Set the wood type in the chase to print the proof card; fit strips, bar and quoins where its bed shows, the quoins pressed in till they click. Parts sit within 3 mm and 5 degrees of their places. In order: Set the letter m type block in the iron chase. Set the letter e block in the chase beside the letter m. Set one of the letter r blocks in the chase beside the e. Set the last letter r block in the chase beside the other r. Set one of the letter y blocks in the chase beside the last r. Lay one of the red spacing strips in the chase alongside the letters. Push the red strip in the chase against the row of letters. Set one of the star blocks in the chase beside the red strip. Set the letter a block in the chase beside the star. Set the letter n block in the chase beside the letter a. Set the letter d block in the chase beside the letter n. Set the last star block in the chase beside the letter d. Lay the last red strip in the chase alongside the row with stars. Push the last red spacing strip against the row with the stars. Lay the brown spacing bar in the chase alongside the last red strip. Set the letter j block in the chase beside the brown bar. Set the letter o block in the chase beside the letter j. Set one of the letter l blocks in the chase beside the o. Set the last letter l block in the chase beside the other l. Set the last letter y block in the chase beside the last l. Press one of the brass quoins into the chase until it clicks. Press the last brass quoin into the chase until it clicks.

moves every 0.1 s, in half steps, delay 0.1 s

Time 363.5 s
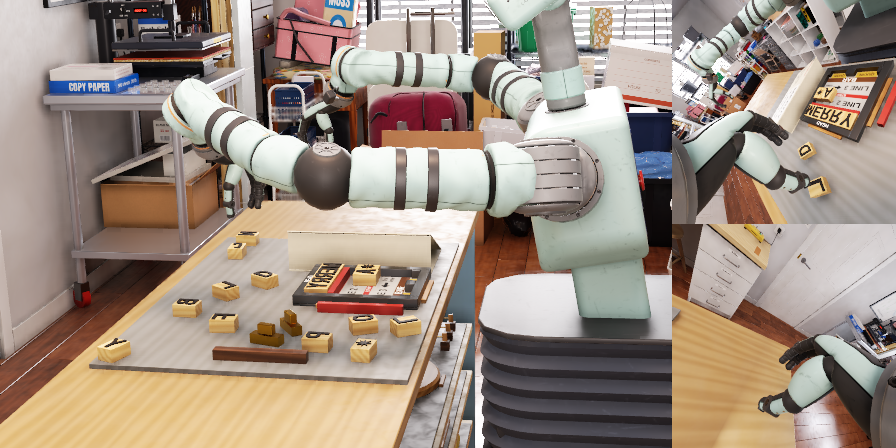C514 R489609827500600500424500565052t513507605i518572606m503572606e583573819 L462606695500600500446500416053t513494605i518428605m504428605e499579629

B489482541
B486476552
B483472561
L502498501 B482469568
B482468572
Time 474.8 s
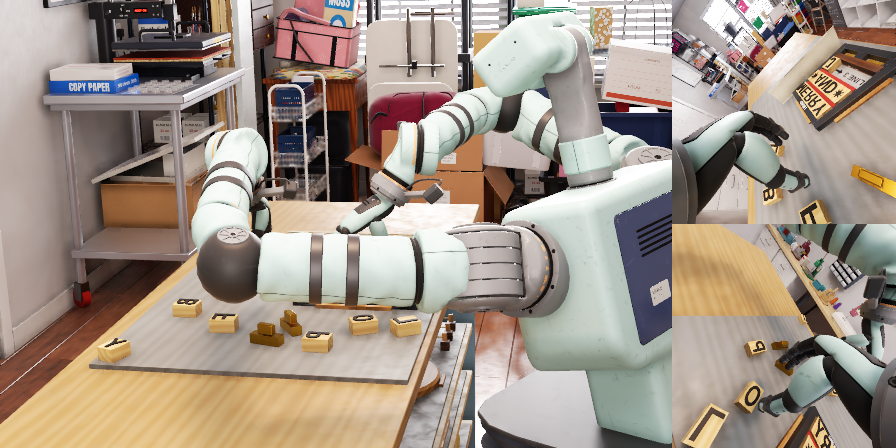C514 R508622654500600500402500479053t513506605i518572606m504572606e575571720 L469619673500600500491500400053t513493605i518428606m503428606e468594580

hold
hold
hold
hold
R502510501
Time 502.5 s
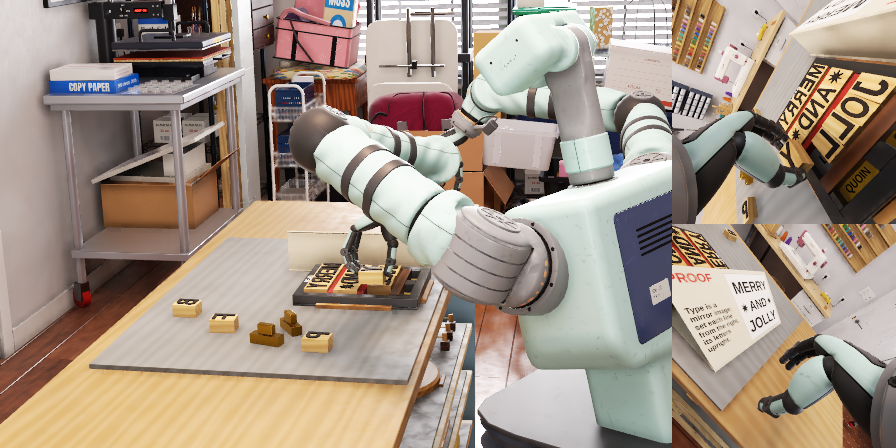C514 R550619777500600500401500512053t513506604i518572605m503572606e636582739 L515632689495598481597501477035t513487605i518439606m503439605e498566633

hold
L503500499501500498500
hold
L501498496
hold
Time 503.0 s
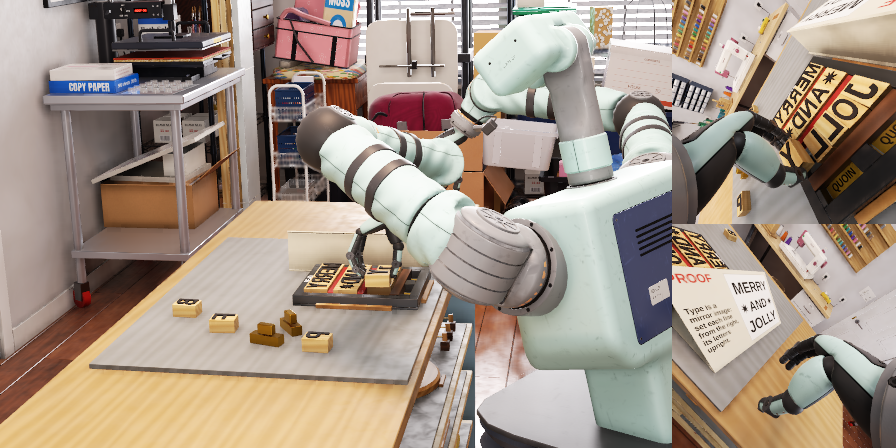C514 R550619776500600500401500512053t513506604i518572605m503572606e636582739 L516634689496598481598500478035t514487604i518439606m503439605e498567634

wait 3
L500496496
L498496495
hold
Lt500488498
hold
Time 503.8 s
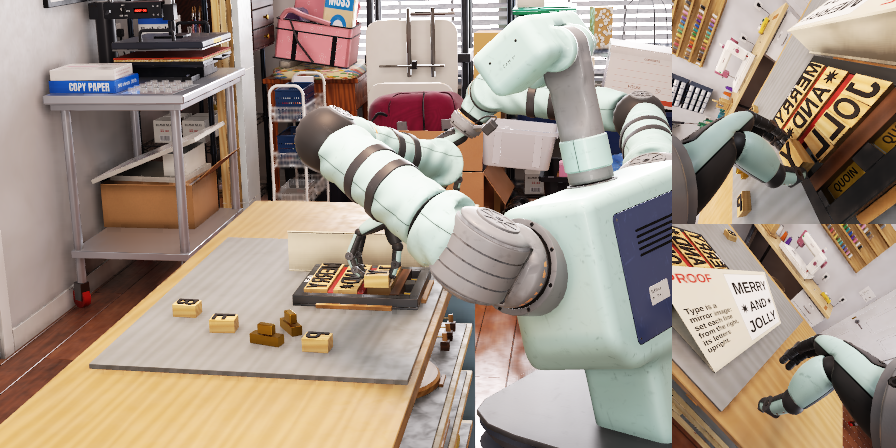C514 R550619776500600500401500512053t513506604i518572605m503572606e636582739 L515634689496598482598500478035t514487604i518439606m503439605e498567634

hold
L499502497501502498500
L499504497503506499500
L499506497
L501506498
L502504501
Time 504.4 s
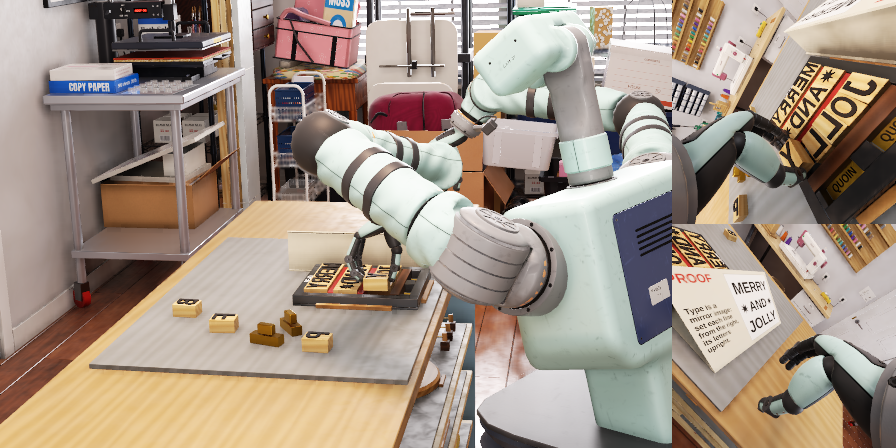C514 R550619776500600500401500512053t513506604i518572605m503572606e636582739 L515635689496598483597500476035t514487604i518439606m503439605e497569634

L503500503
hold
L501498498
L499502497
L499504497
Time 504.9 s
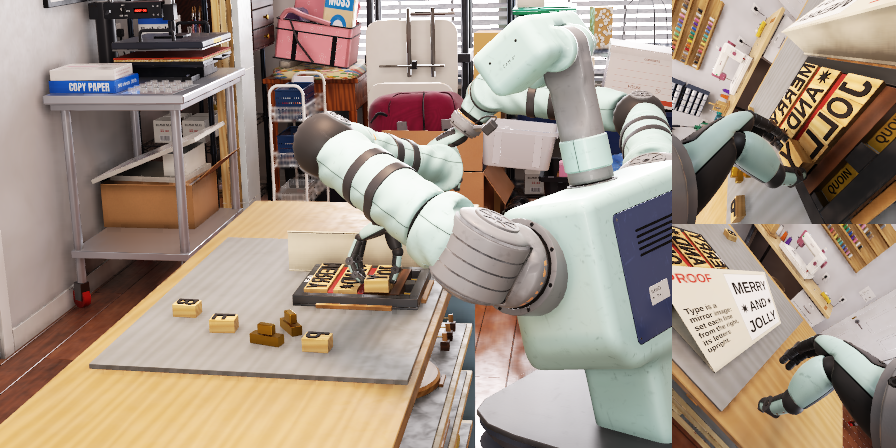C514 R550619776500600500401500512053t513506604i518572605m503572606e636582739 L515636690496598483597500476035t514487604i518439606m503439605e497569635

L500504496
L501504496e493516502
L501502496
L500502496
L499500497
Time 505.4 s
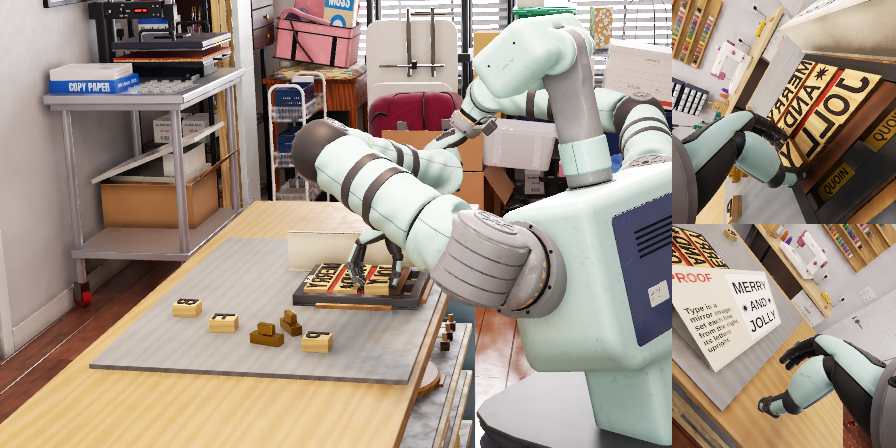C514 R550619777500600500401500511053t513506604i518572605m503572606e636582739 L515638690496598483597500476035t514487604i518439606m503439605e496571635

hold
Lt499488498i499508498
hold
Lt500491499i500506499m500503500
Lt501497500i500502500m500501500
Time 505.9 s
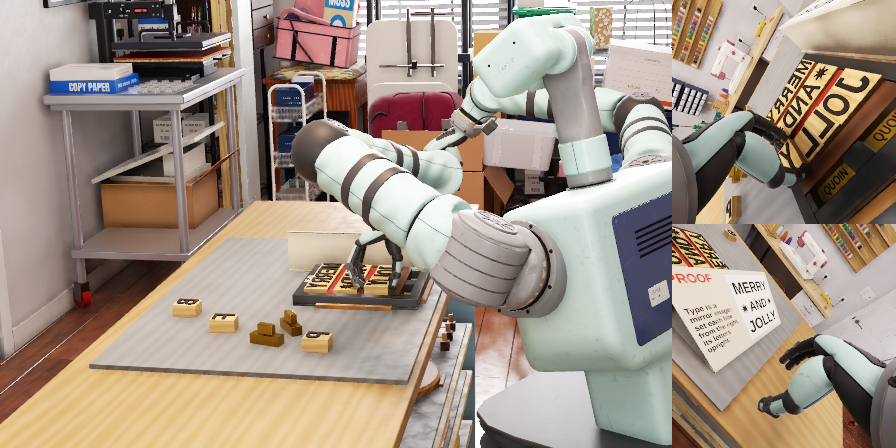C514 R550619776500600500401500512053t513506604i518572605m503572606e636582739 L515638690496598483597500476035t512487604i517439605m503438605e496572635

L501498496t501500500i501499500m500499500
Lt501501500i500499500
Lt500502500i500498500m500498500
L499490497t500502500i500498500m500497500
L499482497t500505500i500493500m500493500
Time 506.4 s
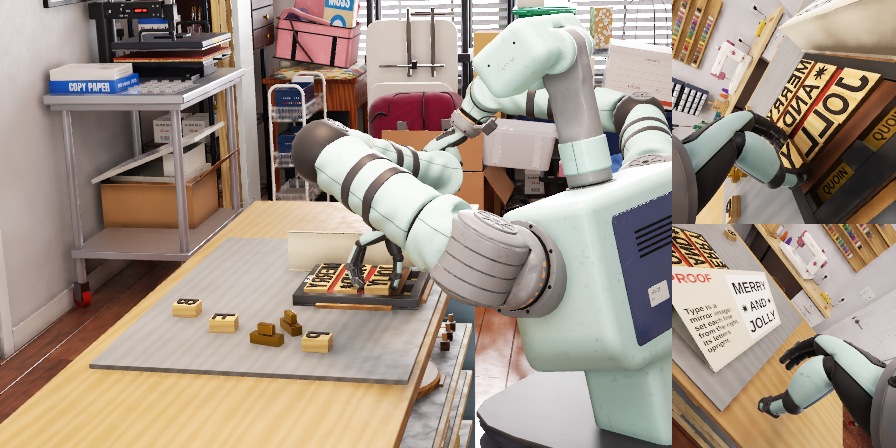C514 R550619776500600500401500512053t513506604i518572605m503572606e636582739 L515638690496598483597500476041t513489605i518436606m503436605e497571635

L501470496t500506500i500491500m500492500
L501464496t500503500
L501474496
Li500499500
L499496497
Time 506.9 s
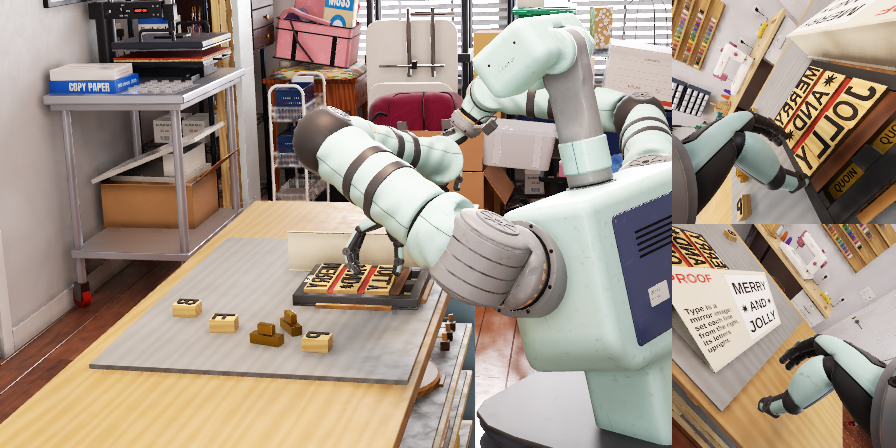C514 R550619776500600500401500512053t513506604i518572605m503572606e636582739 L515632690496598483597500476053t513494605i518428606m503428605e497567633

hold
L498496495t500497500i500501500m500503500
L483496483t500491500i500507500m500509500
L464498467503496499500t500488500i500511500m500512500
L430498436507480498500i500511500m500505500e447500443
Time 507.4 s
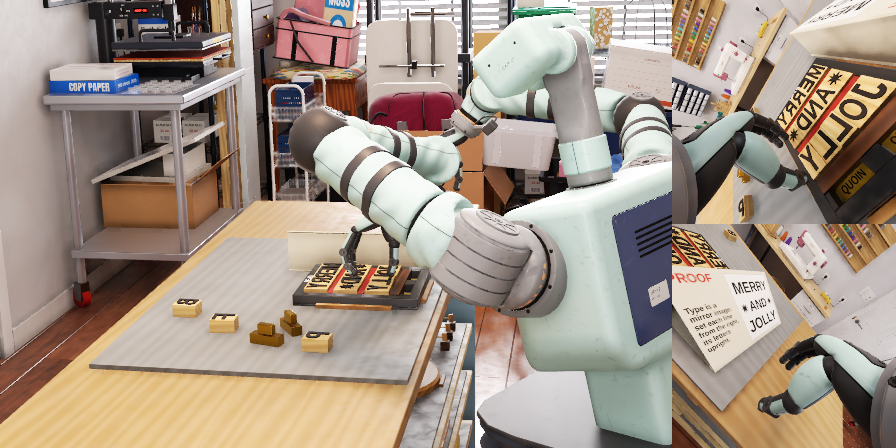C514 R550619777500600500401500511053t513506604i518572605m503572606e636582739 L511632686497599483597500477039t513487605i518434606m503436606e494567630

L401498412511460500500t499497500i500505500m500505500e444480418
L390500401515442499500t499497500i500504500e468450412
L395502401517434500500t500498499i500504499m500503499e492436422
L413506419514440503500t500499500i500502500m500501500e508442445
L435506440511450504500t500499500e527446476
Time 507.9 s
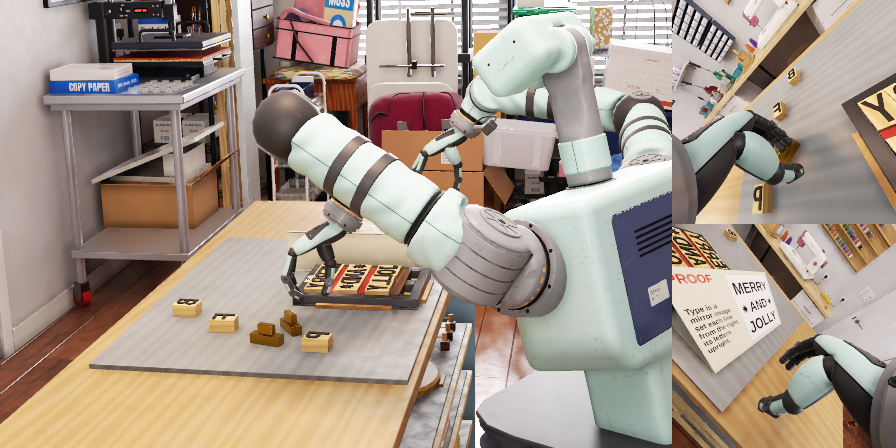C514 R550619776500600500401500512053t513506604i518572605m503572606e636582739 L485634663501600497597499526027t513481604i518442605m503441605e487554608

L464504467507470505500i500499500e525466497
L487498489e511488504
Le500502504
hold
hold
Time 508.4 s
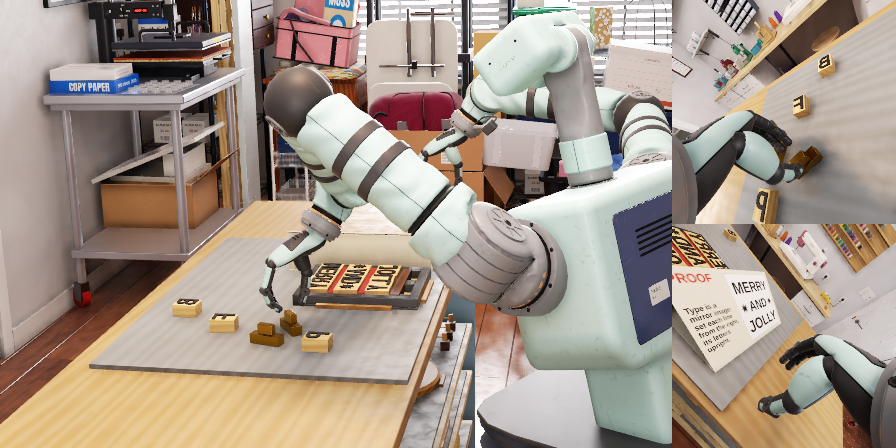C514 R550619776500600500401500512053t513506604i518572605m503572606e636582739 L480635659500600500592500538027t513481604i518441605m503441606e490550607

L501496498500500500500
L501500496t500497500i500502500m500503500
L500512496500498500500t500495500i500505500m500506500e506502513
L499522497t500495500e511500521
L500518500t500495500i500505500m500506500e507504520
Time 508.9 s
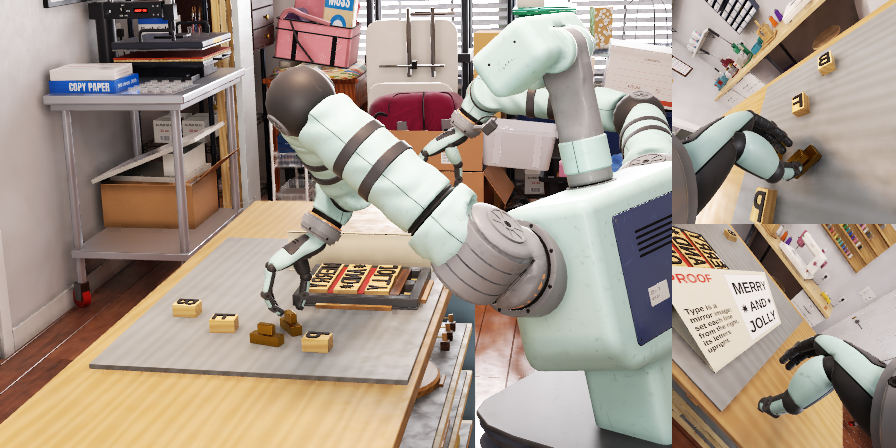C514 R550619776500600500401500512053t513506604i518572605m503572606e636582739 L480638659500600500592500539019t513477605i518445605m503445606e491549609

L501510498t500496500i500505500m500506500e502504511
Lt500496500i500505500m500506500
Lt500496500i500505500m500506500
Lt499500500i500505500m500502499
Lt500499500i500503500m500502499
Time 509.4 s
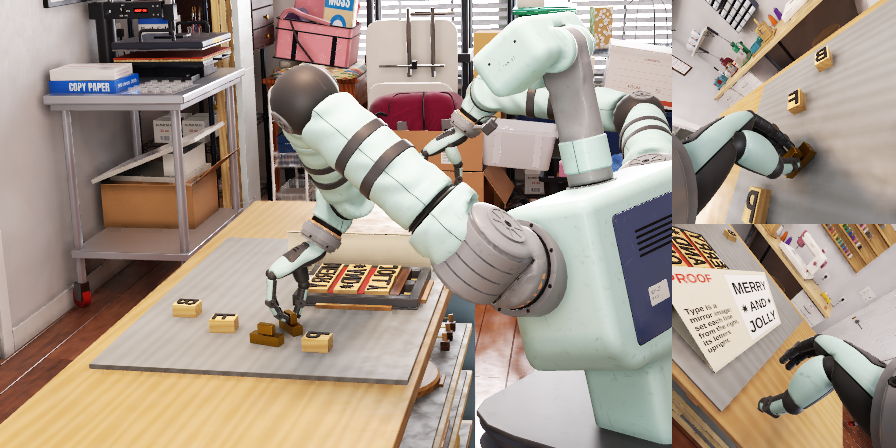C514 R550619776500600500401500512053t513506604i518572605m503572606e636582739 L480639659500600500592500539009t513473605i518451606m503452606e492549610

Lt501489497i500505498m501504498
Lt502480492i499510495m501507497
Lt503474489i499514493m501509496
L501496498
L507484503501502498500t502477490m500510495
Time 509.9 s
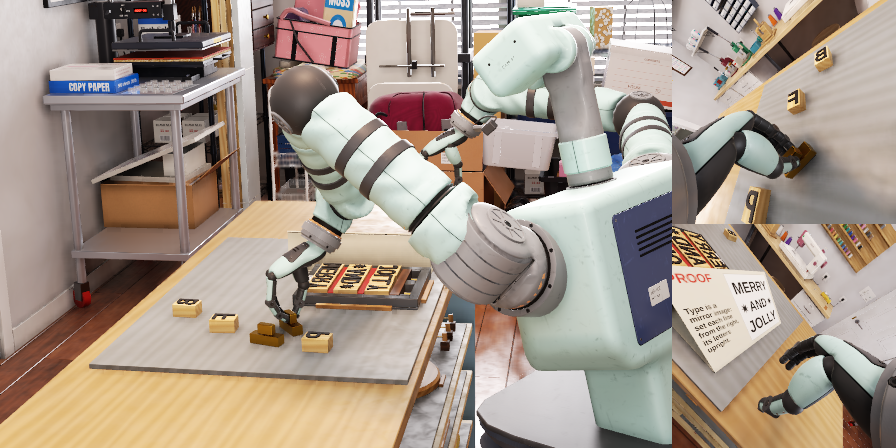C514 R550619776500600500401500512053t513506604i518572605m503572606e636582739 L480639659500600500592500539006t513471604i518452605m504452606e492549610

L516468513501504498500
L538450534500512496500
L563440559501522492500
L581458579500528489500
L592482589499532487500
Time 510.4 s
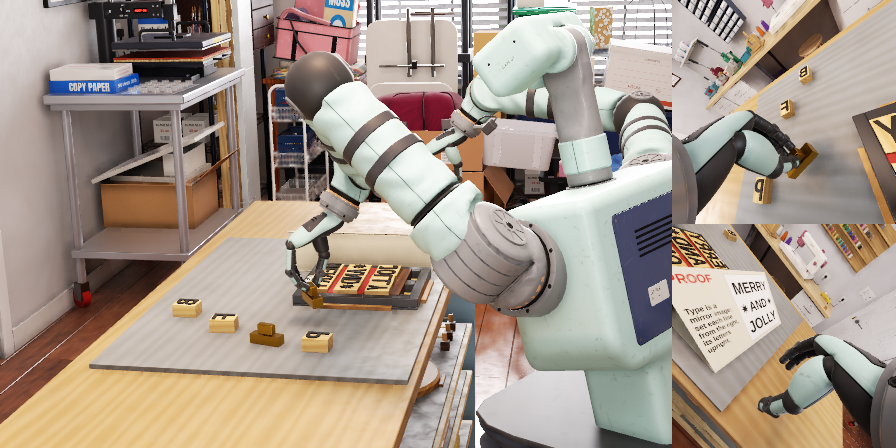C514 R550619776500600500401500512053t513506604i518572605m503572606e636582739 L493628672505600499597495525000t514466603i518456604m504455604e499545615

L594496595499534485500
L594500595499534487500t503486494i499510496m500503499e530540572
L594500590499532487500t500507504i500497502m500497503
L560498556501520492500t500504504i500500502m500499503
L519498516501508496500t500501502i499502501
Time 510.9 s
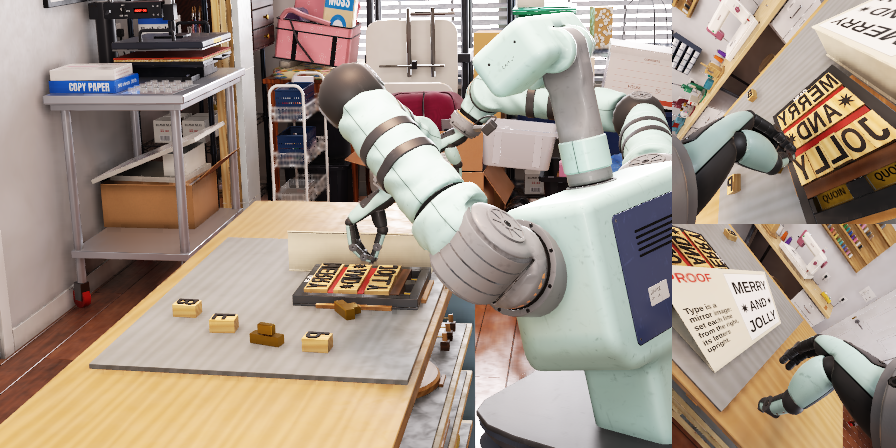C514 R550619777500600500401500511053t513506604i518572605m503572606e636582739 L516628696515599494599485498000t513465604i518455605m504457605e508552632

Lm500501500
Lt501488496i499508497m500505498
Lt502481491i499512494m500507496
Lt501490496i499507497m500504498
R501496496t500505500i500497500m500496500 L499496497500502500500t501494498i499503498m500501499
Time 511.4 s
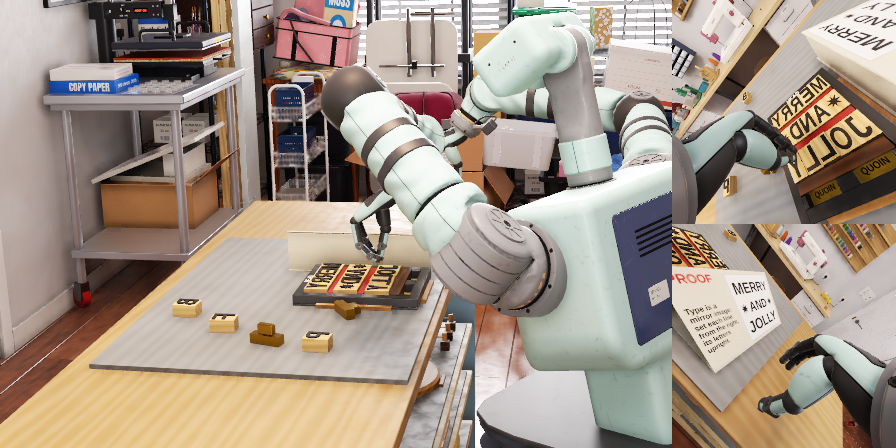C514 R550619776500600500401500512053t513506604i518572605m503572606e636582739 L516628696516599494599484497000t512462603i518457605m503459605e508553632

R498496493t500510500i500491500m500490500 L493496491500506500500t501502500i500498500m500495501
R493496484500498500500t500512500i500488500m500488500 L477494482501516503500t501513501i501489501m500487501
R485496466500496500500t500503500i500499500m500499499 L447492466503538503500t500518500i501485500m500486500
R475496447500494500500i500499500m500498500 L421488450504558506500i500487500m500487500
R463494423500490500500t500503500i500497500m500497500 L401482436506572507500t500509500
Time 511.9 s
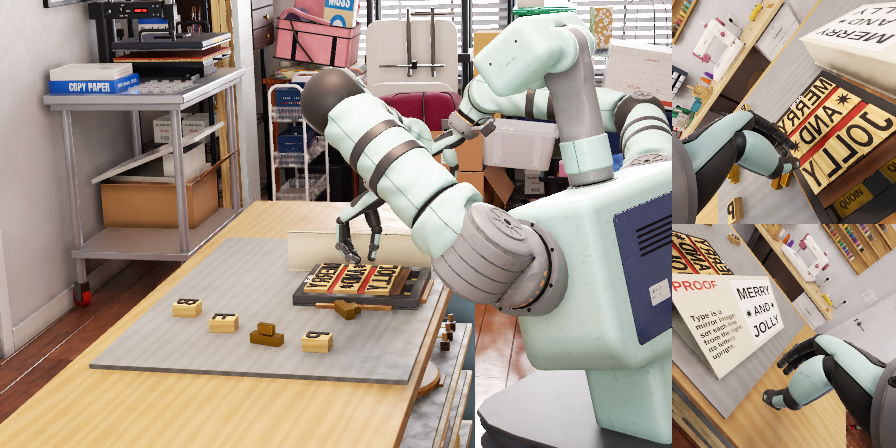C514 R547619770500600500400500509037t513515604i518564606m503564605e636582739 L506627689511599492594487469020t512477604i518443605m503445605e495553620

R455494401500486500500t500504500 L390478429506578507500i499498500
R447496387500484500500t500505500i500496500 L386476428507582505500
R444498379500484500500i500497499m500498499 L386476430507584503500
R443502377500484500500t500501500i500499500m500501500e449490504 L386478430509584504500
R443508377500484500500m500501500 L388478429510580502500
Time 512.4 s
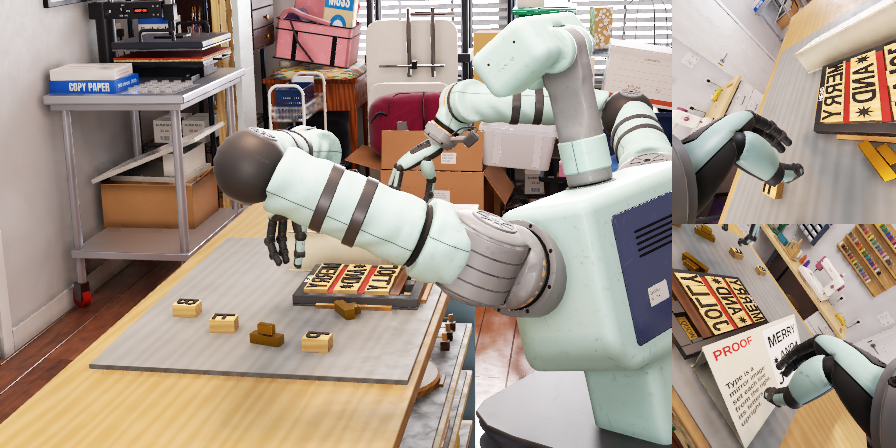C514 R532619740500600501400501495027t513519604i518558605m503559605e628580740 L475622671502600495545494411027t512481604i517441605m503441605e473569578

R443514377497482501500m500501500 L399482435508572501500
R445520378497482501500 L418488451508558501500
R444526379500484500500 L451492472506538502500
R444530379500484500500 L480494486501520503500
R444530379497482501500 L494494493499508502500
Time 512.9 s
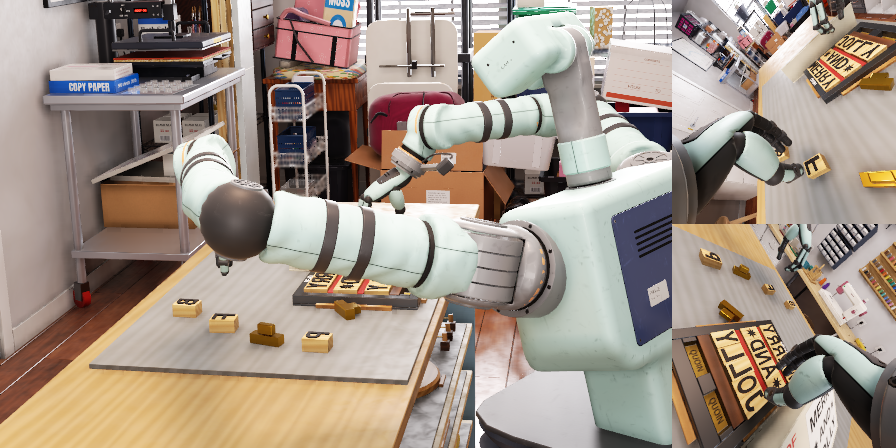C514 R516626706501600501402501479027t513519604i518559606m503560605e607581739 L456619659500600500502500400027t512481604i517441605m503441605e472577565

R446532380499484502500 L501496498
R450530391499486502500e406510466
R457522406499486502500e419508464
R467516429499490502500e442516473
R480510453499494502500e459516480
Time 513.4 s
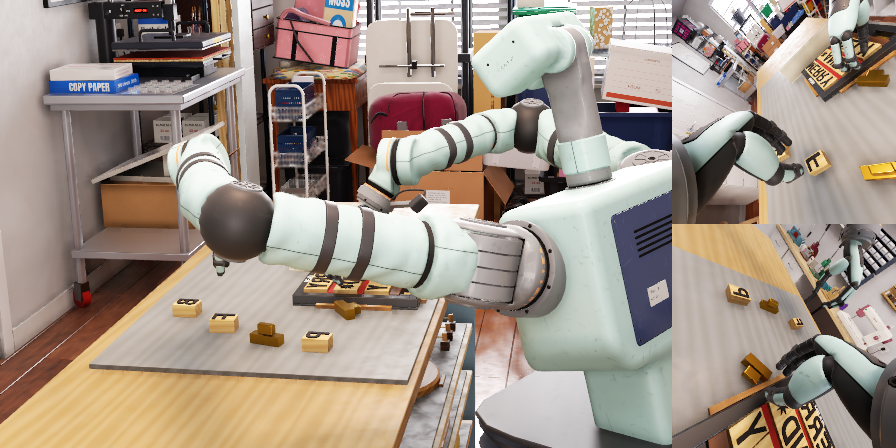C514 R503634678501600501406501466027t513519604i518559606m503560605e584584730 L455619659500600500501500400027t512481604i517441605m503441605e472577565

R490504475499496502500
R498500489
hold
hold
hold
hold
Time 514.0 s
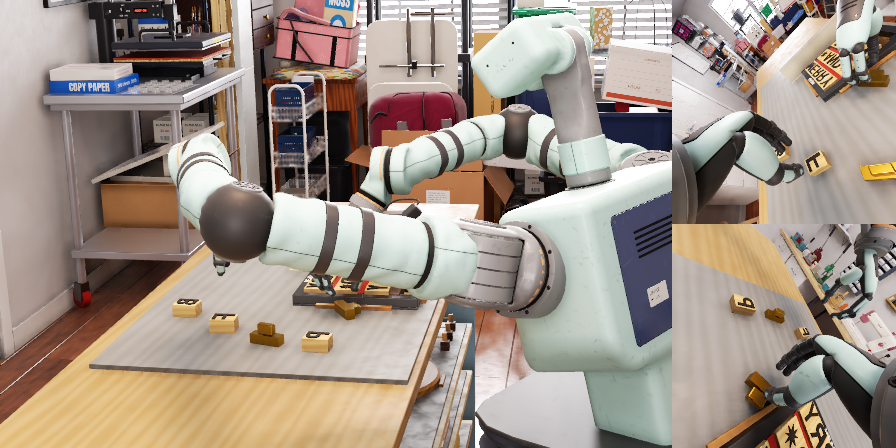C514 R501635675500600500407500464027t513519604i518559606m503560605e581584728 L455619659500600500501500400027t512481604i517441605m503441605e472577565

hold
R505496504 L506496502
hold
R504498501
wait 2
R506496500t500497500i500503500m500502500
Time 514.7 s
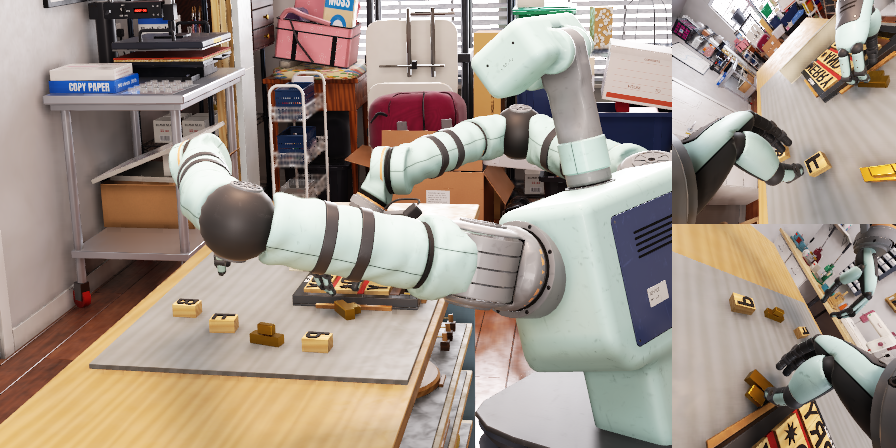C514 R501635675500600500407500464027t513519604i518559606m503560605e581585729 L456619659500600500501500400027t512481604i517441605m503441605e472577565

R510498502t500492500i500509500m500508500
R512500502500498500500t500491500i500509500m500509500
R510502502
hold
hold
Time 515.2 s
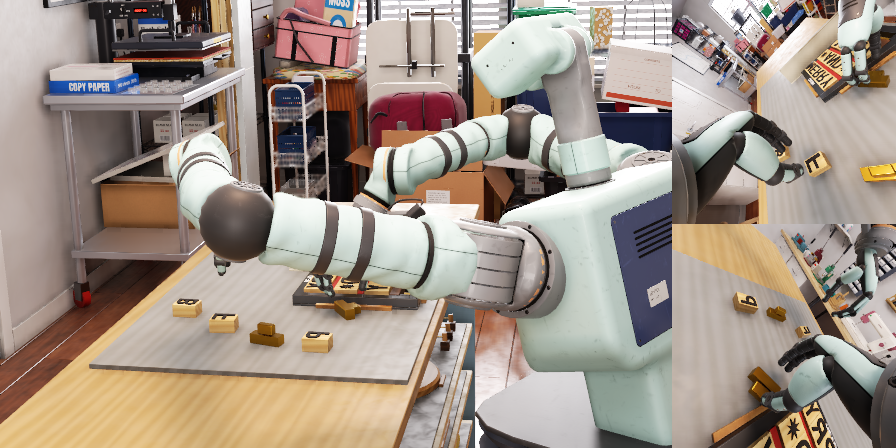C514 R503635676500600500407500464045t513511605i518568606m503569605e582585730 L456619660500600500501500400027t512481604i517441605m503441605e472577565

hold
hold
R506510500
R506520500
R504524500
R504524501
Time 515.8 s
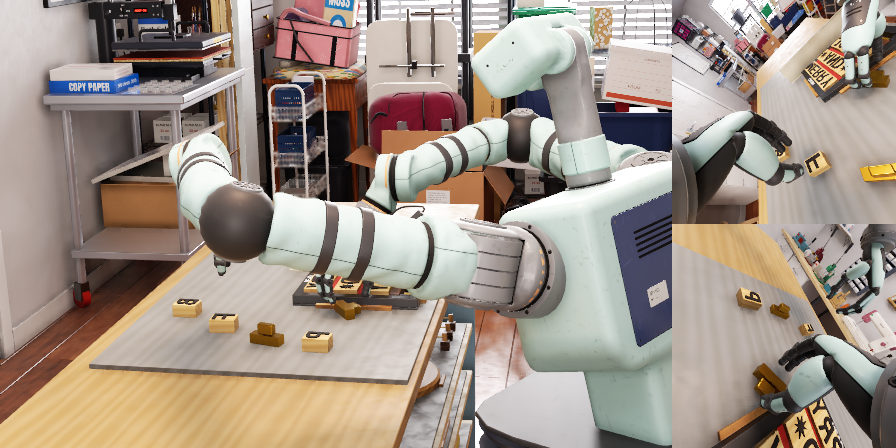C514 R503639676500600500407500464046t513510605i518568606m503569605e582587730 L456619659500600500501500400027t512481604i517441605m503441605e472577565

R504518501
R503512499
hold
hold
hold
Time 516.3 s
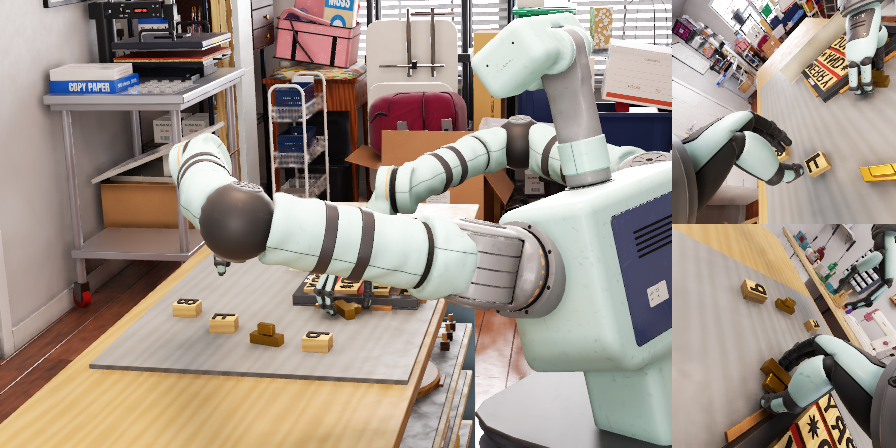C514 R503643676500600500407500464046t513510605i518568606m503569605e582590730 L456619659500600500501500400027t512481604i517441605m503441605e472577565

Rt500506500i500495500m500495500
hold
Ri500495500m500495500
Rt500504500i500494500m500495500
Rt500504500i500494500m500495500
Rt500504500i500494500m500495500
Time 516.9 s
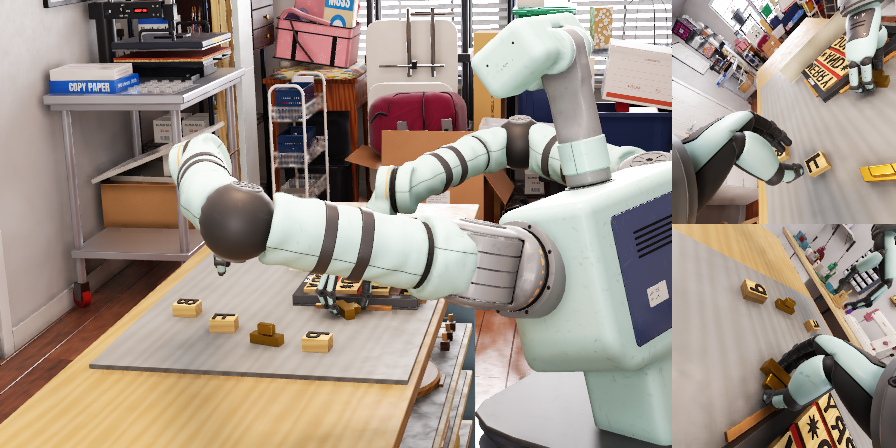C514 R503643676500600500407500464031t513517605i518560606m503561605e582590730 L456619659500600500501500400027t512481604i517441605m503441605e472577565

Rt500501500m500495500
Rt500499500i500499500m500495500
Rt500507499i500495499m500499500
Rt501514497i500492498m500499499
Rt501520495i500489496m500497498
Rt501518496
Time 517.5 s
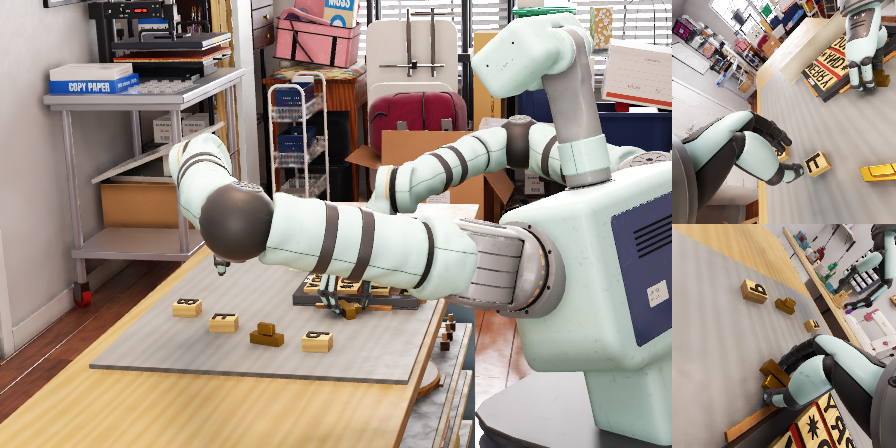C514 R503643676500600500407500464028t513518604i518558606m503559605e582590730 L456619659500600500501500400027t512481604i517441605m503441605e472577565

R501494496i499488497m500494499
R500486489m500494498
R499484480t502517496
R498488471
R496494471
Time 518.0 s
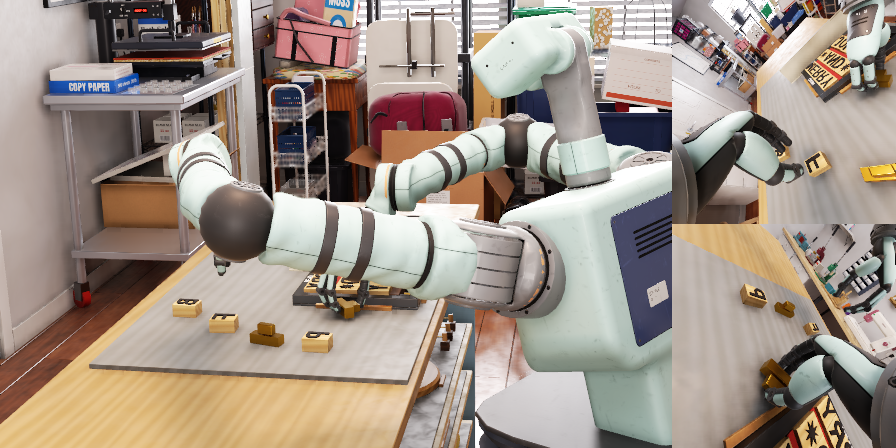C514 R503641673500600500407500464027t513518604i517558606m503558605e580588728 L456619659500600500501500400027t512481604i517441605m503441605e472577565

R498496478
R501496487
R503496493
hold
hold
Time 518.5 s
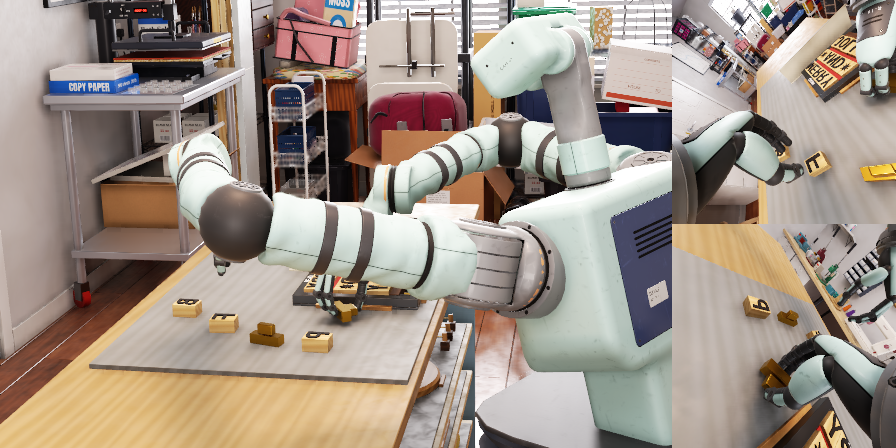C514 R502641668500600500407500464027t513518605i517558606m503558605e577588727 L456619660500600500501500400027t512481604i517441605m503441605e472577565

hold
R502502501
R502506501
R504504500
R504502500
hold
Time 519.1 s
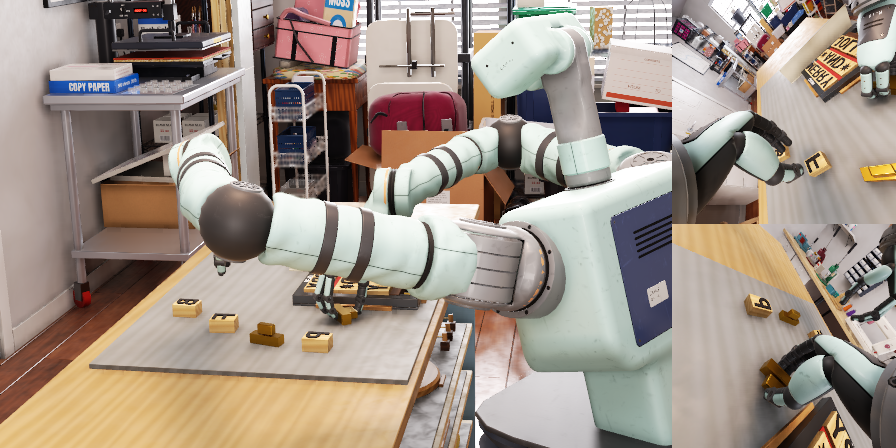C514 R502642668500600500407500464027t513518605i517558606m503558605e577589727 L456619659500600500501500400027t512481604i517441605m503441605e472577565

hold
hold
Rt500509498i500494498m500498499
Rt499500500i500499500m500499500
Rt500499500i500501500m500501500
Rt500499500i500502500m500502500
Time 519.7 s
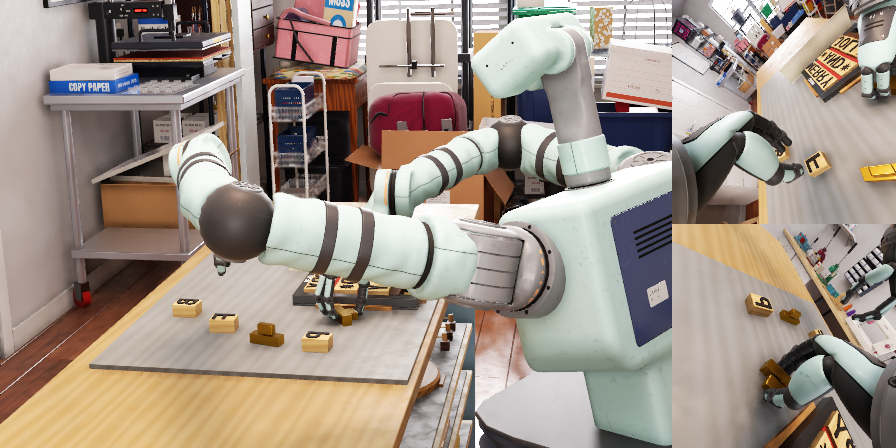C514 R502643668500600500407500464030t513516605i517559606m503559605e577589727 L456619659500600500501500400027t512481604i517441605m503441605e472577565

Rt500499500i500502500m500502500
Rt500498500i500503500m500503500
Rt500492500i500509500m500508500
R502498501t500494500
hold
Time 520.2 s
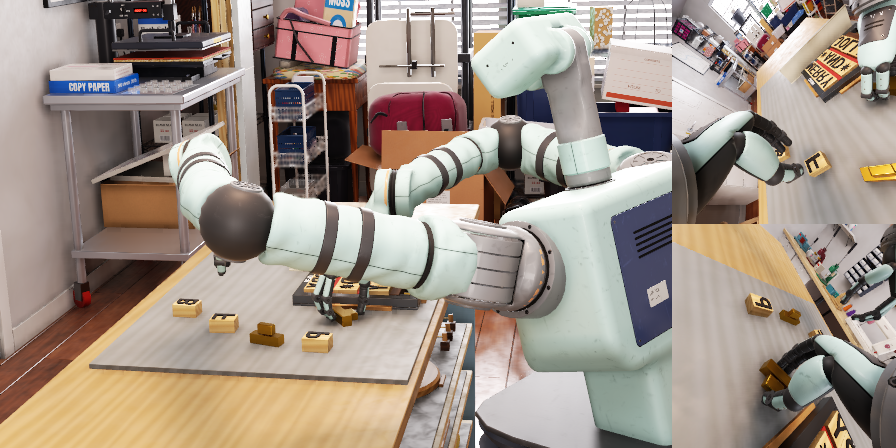C514 R502643668500600500407500464043t512511605i517567606m503566605e577589727 L456619659500600500501500400027t512481604i517441605m503441605e472577565

hold
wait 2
R503492499
R503486499
R504476500
R504466500
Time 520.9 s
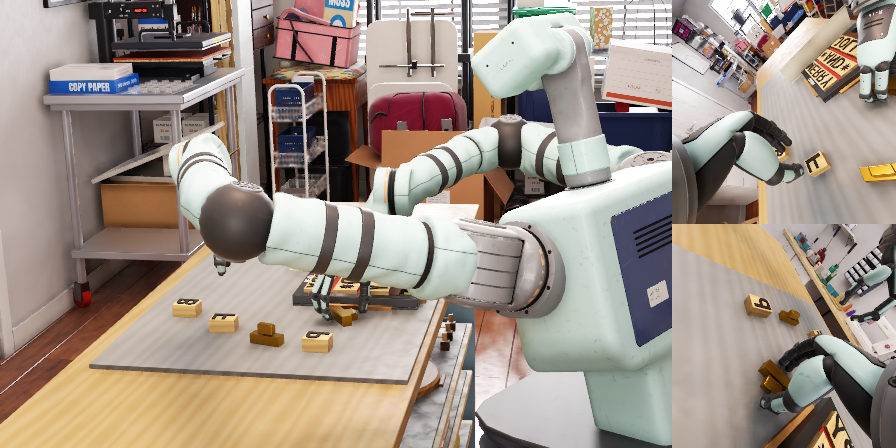C514 R502641668500600500407500464046t512510605i517569606m503568605e578587727 L456619659500600500501500400027t512481604i517441605m503441605e472577565

R503464499
R502468501
R502476501
hold
hold
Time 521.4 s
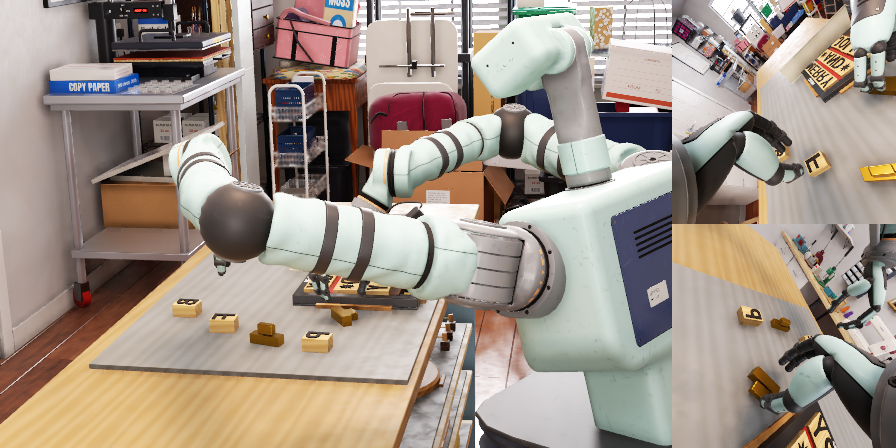C514 R502634668500600500407500464046t512510605i517569606m503568605e578583726 L456619659500600500501500400027t512481604i517441605m503441605e472577565

hold
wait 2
R515484510t500497500i500503500m501504500 L518496503500496506500t500505500i500494500m500494500
R530468527 L538498506499492514500t500511500i500489500m500488500
R558442555m500503500 L576500515497486531500t500515500i500484500m500484500
R585426580 L612504522495480545500t500514500i500486500m500486500
